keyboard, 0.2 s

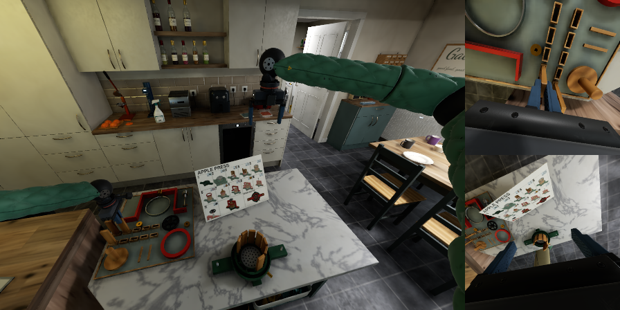R 135 255 624, 0 100 0, 99 0 10, 110. L -552 705 468, 0 100 0, 20 0 -98, 9. Base. Camera 827, 0 56 83, 100 0 0

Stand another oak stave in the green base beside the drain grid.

L> d11 r26 s4 x9
